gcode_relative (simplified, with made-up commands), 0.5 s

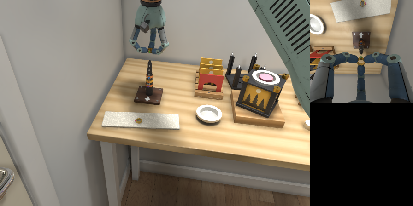R 611 -63 176, 1 -1 -100, 95 32 0, 17, tips 0 -17 132, 14 8 132, -15 8 133. Base. Camera -27 324 546, 66 -43 -61, -52 -85 3

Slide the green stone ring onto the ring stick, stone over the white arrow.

G91 G1 X0.6 Y0.9 Z-44.6 A0.0 B0.0 C0.0 S14.3
